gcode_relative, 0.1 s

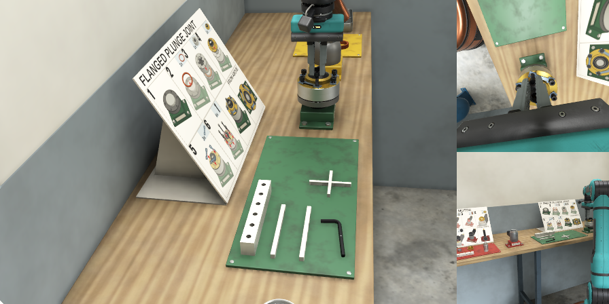R 614 -465 946, 0 0 -100, 100 -9 0, 12. Camera 654 687 1427, 13 -85 -51, -99 -11 -8

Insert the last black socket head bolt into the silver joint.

G91 G1 X-0.3 Y0.5 Z-4.2 A0.0 B0.0 C0.0 S0.0
